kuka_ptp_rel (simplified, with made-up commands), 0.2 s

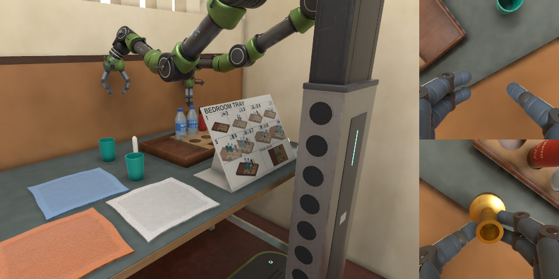R joints -8 54 36 -33 -69 -120, 790 -177 160, -2 2 -100, -69 72 3, 19, tips 0 -20 145, 12 17 147, -12 15 146. L joints 0 48 67 -31 -89 -133, 757 277 277, 0 0 -100, 59 81 0, 42, tips 0 30 146, 12 -29 146, -12 -29 147. Torso joints 674. Base. Camera -427 836 448, 69 -66 -31, -69 -72 0

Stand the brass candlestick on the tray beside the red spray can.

R: PTP_REL {A1 -0.01, A2 -0.22, A3 0.44, A4 0.04, A5 -0.18, A6 -0.11}
R: GRIP(4.0)
L: PTP_REL {A1 0.00, A2 -0.08, A3 0.06, A4 0.00, A5 0.02, A6 0.01}
L: GRIP(41.8)
SET_torso({t1 19.6})
